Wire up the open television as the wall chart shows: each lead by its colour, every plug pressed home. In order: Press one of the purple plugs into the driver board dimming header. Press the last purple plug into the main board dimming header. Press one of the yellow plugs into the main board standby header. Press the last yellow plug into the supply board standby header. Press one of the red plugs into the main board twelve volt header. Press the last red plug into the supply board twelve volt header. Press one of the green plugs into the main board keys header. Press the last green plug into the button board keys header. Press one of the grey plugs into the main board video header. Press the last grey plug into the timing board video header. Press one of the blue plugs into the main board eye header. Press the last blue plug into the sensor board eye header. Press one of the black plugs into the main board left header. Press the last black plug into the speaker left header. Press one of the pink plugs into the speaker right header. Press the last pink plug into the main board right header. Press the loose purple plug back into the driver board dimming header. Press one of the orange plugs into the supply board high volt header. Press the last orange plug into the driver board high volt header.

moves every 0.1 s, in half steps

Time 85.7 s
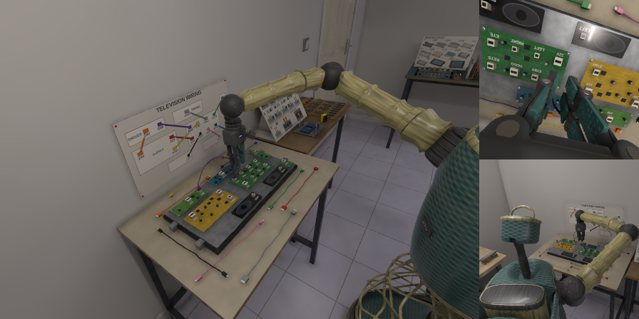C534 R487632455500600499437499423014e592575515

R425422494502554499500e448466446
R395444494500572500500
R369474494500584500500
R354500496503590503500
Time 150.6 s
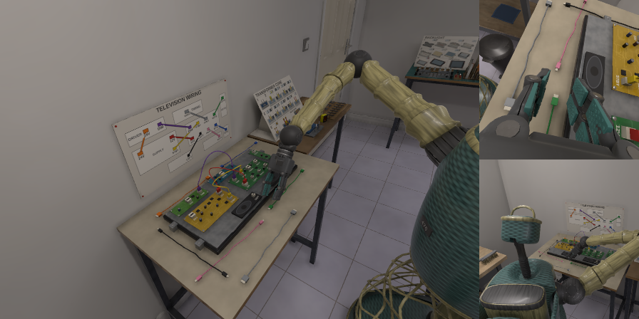C534 R520657425460575447420501560040e627571531

R503514501491500508500
R501504497497500503500
hold
hold
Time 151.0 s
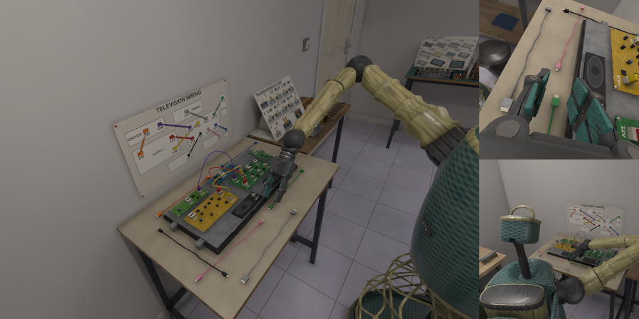C534 R520658426457570443420500560040e629575533

hold
hold
R498500496
R498502496
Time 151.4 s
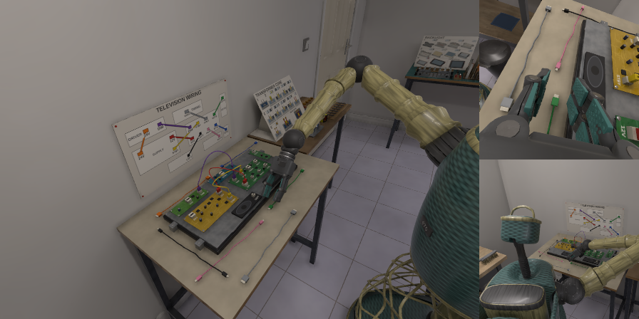C534 R520658426457570443420500560040e629575533

R498500496
hold
hold
R500500500
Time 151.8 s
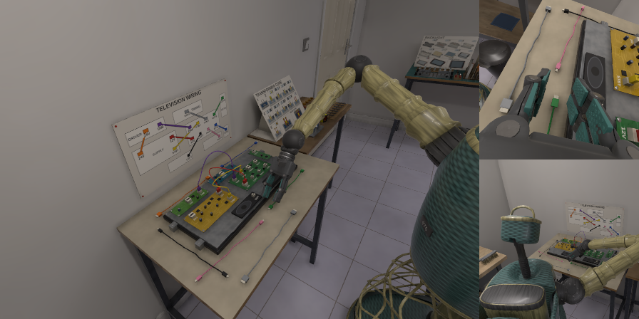C534 R520658425457571443420500560040e629575533

R500510500500500500487
R498524501
R496536502
R494540501
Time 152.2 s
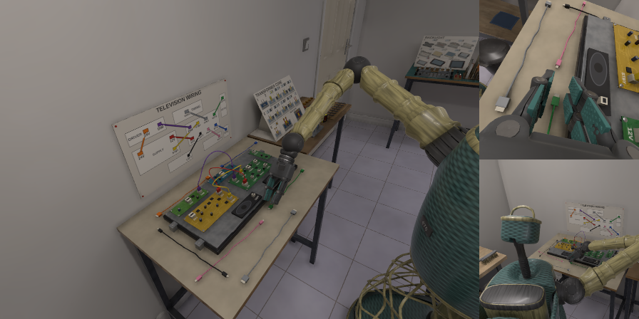C534 R520663426457571443420500560027e627576532

R496536500
R500528500
R502516499
hold
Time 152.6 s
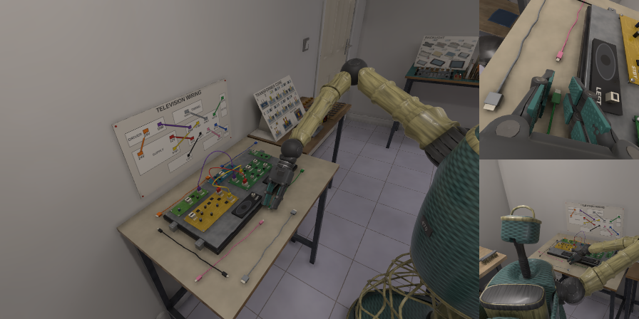C534 R519669426457570443420500560027e624578532

hold
R499502498
R498500496499498498490
R498500496499498498484
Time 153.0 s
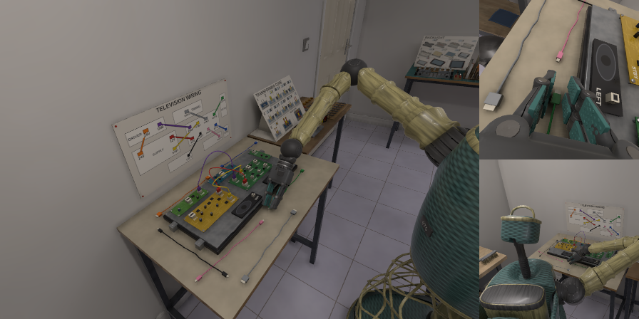C534 R519669426458570443420500560015e624578532

R499500498500498500500
hold
R500498500
R501488502500500500497
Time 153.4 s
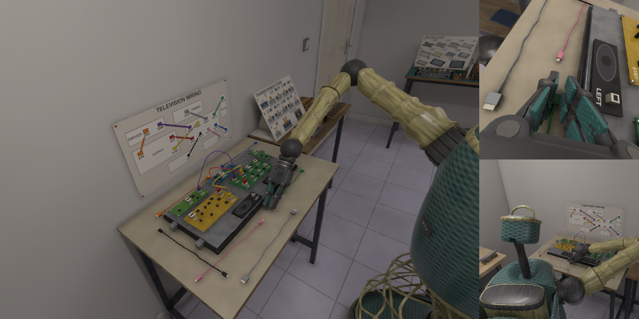C534 R519669426458570443419500559013e624579532

R504474505502500499490
R512450512508500494500
R519428522516500486500
R529410535528500479500
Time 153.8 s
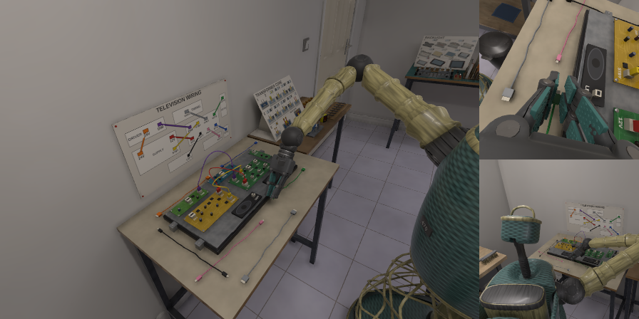C534 R521659429461575447420500559013e630574533

R539402548536500473500
R552396564539500470500
R564394581541500469500
R566396595542508466500
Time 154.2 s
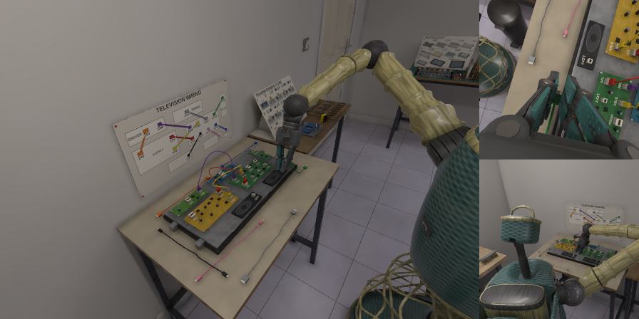C534 R534634446480594474420499560013e641560530

R561398604539522465500
R551396611533542466500
R541394613526558469500e536484497
R528398599516572478500e524514509
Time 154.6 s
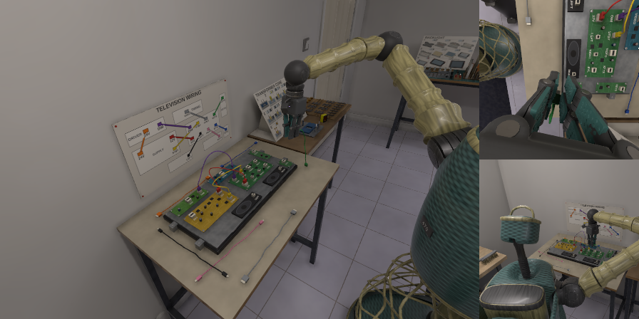C534 R545611469497600497446501584013e652553528

R513410579508582488500e516520511
R499428546504586494500e507500501
R492450517504586498500e499474487
R486474498504584498500e493462479
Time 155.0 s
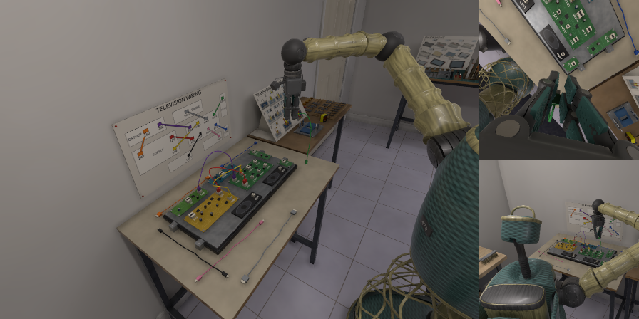C534 R545598478499600500508500600013e654553529

R485492487502582499500e485486491
R490516483502572499500e482502499
R493538479500558500500e487502499
R491562475500538500500
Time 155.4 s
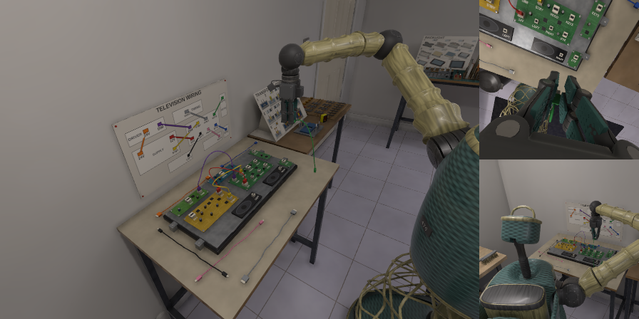C534 R543603474500600500555500584013e651551527

R486578478500522500500
R464578498
R442568523
R418566552
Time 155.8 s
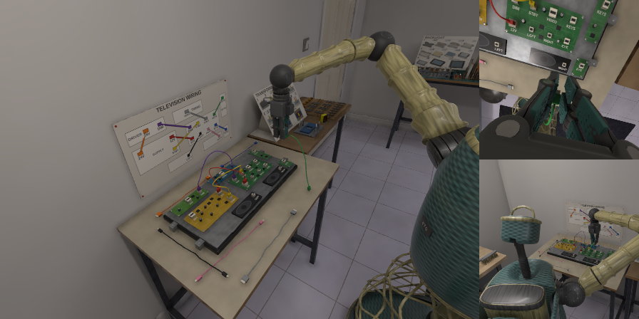C534 R533620476501600500560500580013e643552526

R403570573501500502500
R409590571e432514490
R428610556502500504507e438522494
R458606534
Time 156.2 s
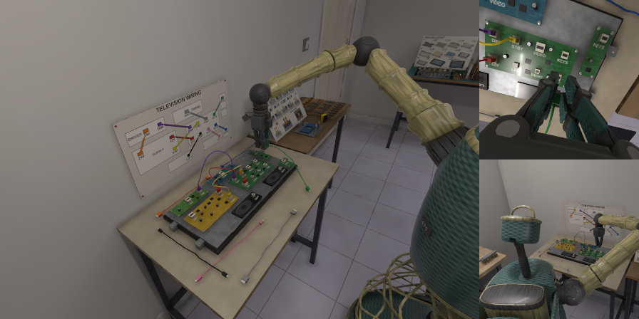C534 R515641489501600500560499580013e628555524

R483590516
R493560505
R497536499
R501516497
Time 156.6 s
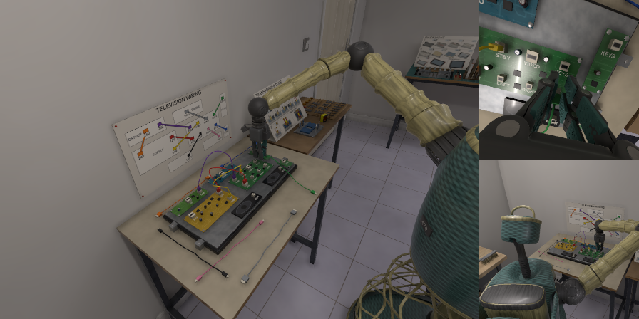C534 R513653491500600500560500580013e623560525

hold
hold
R500498500
hold
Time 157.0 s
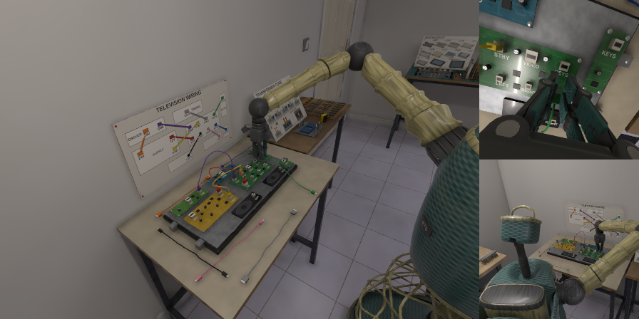C534 R513653491500600500560500580013e623560525

hold
hold
R500498500
hold
R502498499
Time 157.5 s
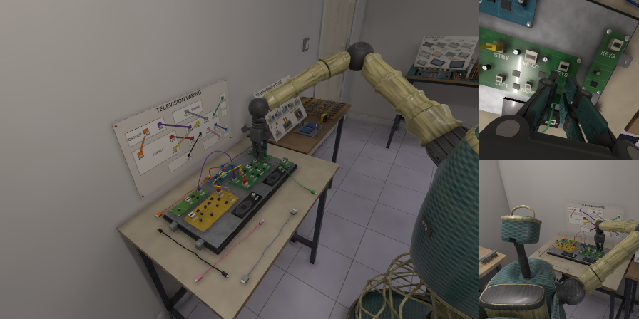C534 R513653491500600500560500580013e623560525

hold
hold
hold
R490510507
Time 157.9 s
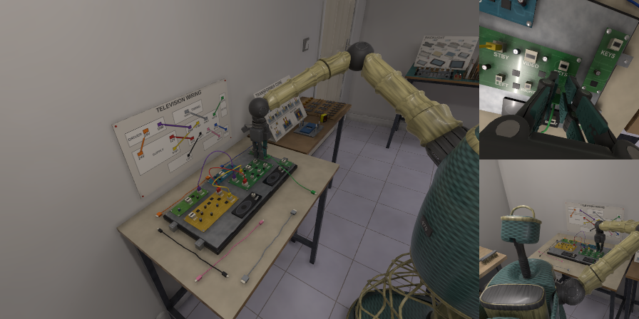C534 R513653491499600500560500580013e624560525

R480520513
R477526517
R479524516
R488516512
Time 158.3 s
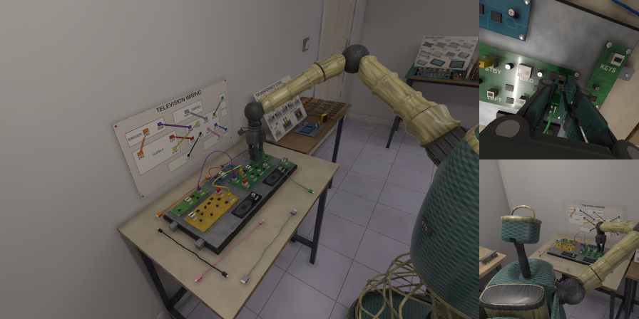C534 R508658495500600500560500580013e619562524

R492508506
R493500505
R489494505
R489492505
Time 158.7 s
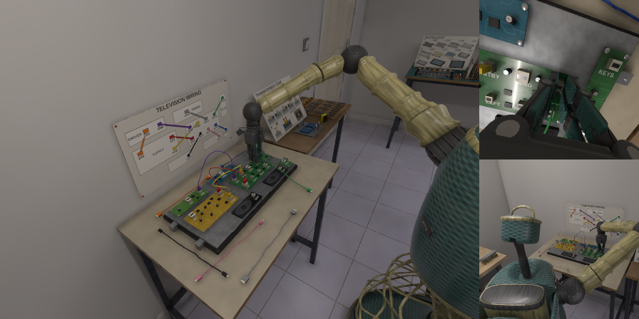C534 R507658496500600500560500580014e617563524

R489492505
R491494504
R491496504
hold
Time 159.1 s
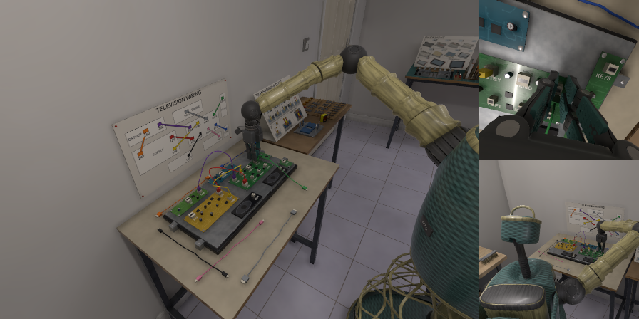C534 R505658497500600500560500580014e616562524

hold
hold
R499498503
hold
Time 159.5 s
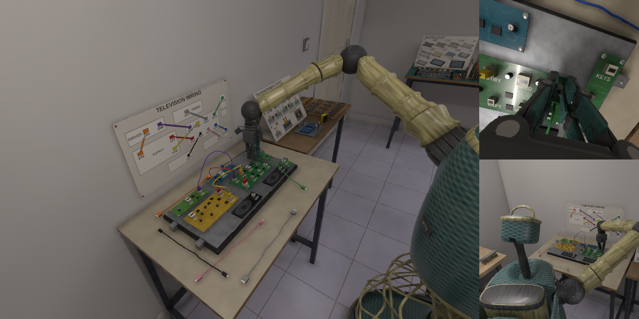C534 R505658497500600500560500580014e616562524

R497498503
R495498504500500500490
R495488502
R496480502
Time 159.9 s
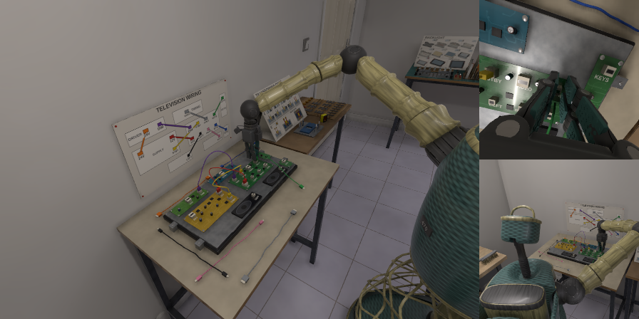C534 R505656498500600499560500580013e616563524

R493482503
R491490504
R493500503
R495504502
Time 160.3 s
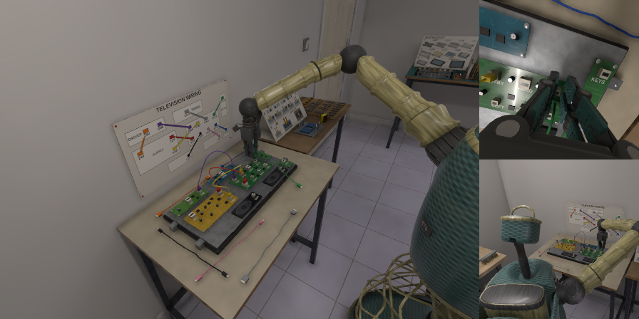C534 R503655499500600500560500580013e616562523

hold
R500498500
hold
hold
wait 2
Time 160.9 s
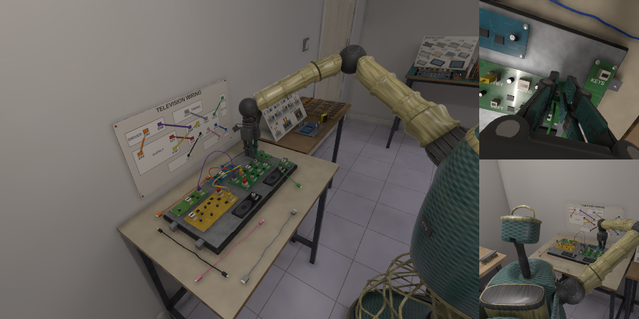C534 R503655499500600500560500580013e615562523

R498506496504500498500
R498514496505500498500
R501520497498500501500
R503520501492500506500
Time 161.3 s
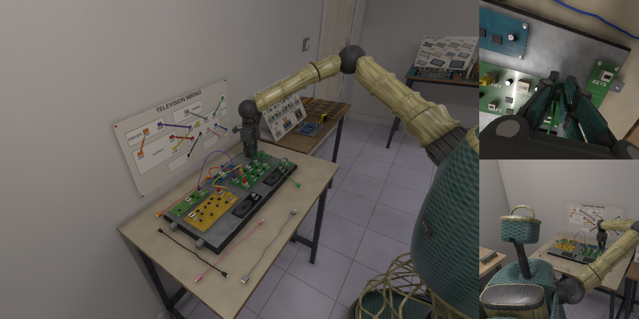C534 R503657499500600500560500580013e614562523

R503520501495500504500
R500522496504500498500
hold
R501510497
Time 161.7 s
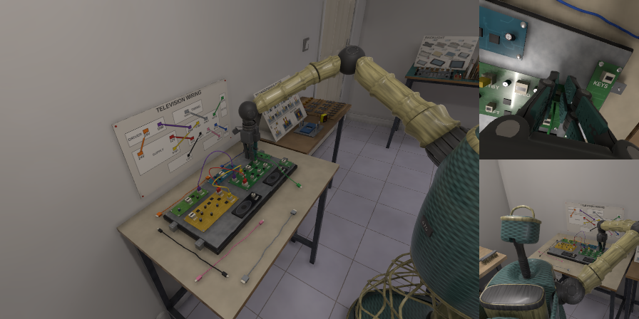C534 R503658499500600501560499580013e614563523

R501510497
hold
hold
R500504496
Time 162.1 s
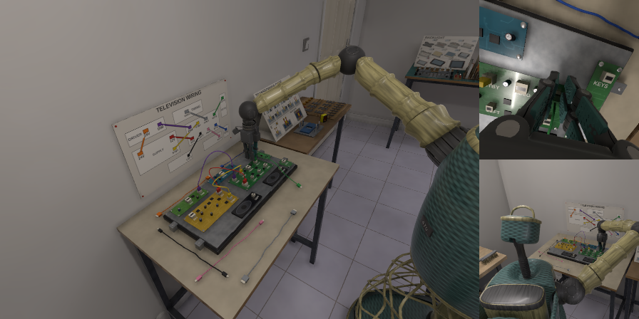C534 R503658499500600500560500580013e614563523

R501498497
R501496497
hold
R501496497
hold
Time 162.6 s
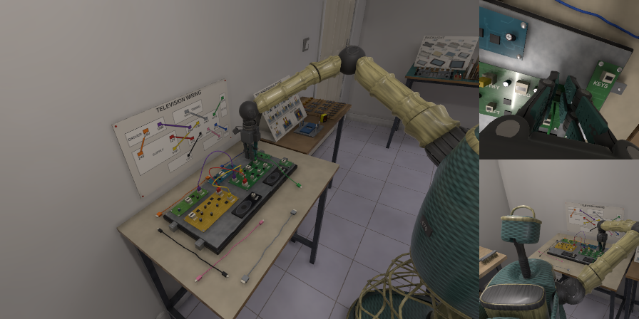C534 R503658499499600501560500580013e615563523

R501496497499500498510
hold
hold
hold
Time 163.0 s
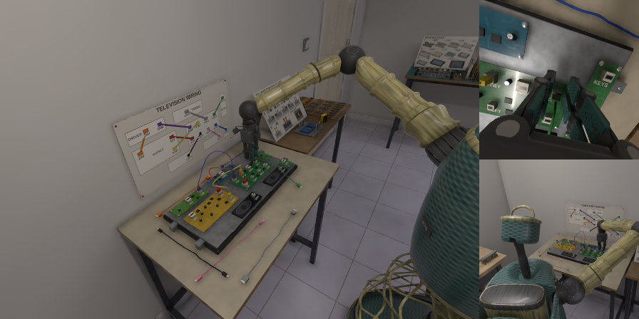C534 R503658498500600500560500580023e615563523

R500498500
R500484500
R499464498
R499432498
